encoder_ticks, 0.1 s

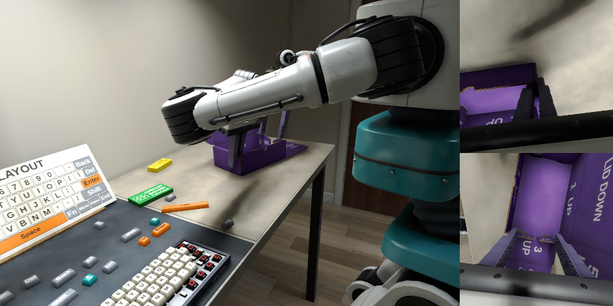R joints 83 34 -83 89 -88 81 -35, 514 -100 88, 2 26 -97, 100 -1 2, 75. L joints 70 32 -76 105 -118 90 -114, 493 110 40, 25 -3 -97, 6 100 -2, 9. Torso joints 327. Base. Camera -109 683 367, 69 -64 -33, -69 -72 -4
2997,2435,1109,3057,1047,2966,1644,75,2845,2416,1180,3243,700,3072,746,9,327,0,0,2048

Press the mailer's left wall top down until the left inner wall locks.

2979,2434,1098,3048,1032,2954,1664,70,2844,2417,1180,3241,700,3069,744,24,327,0,0,2048
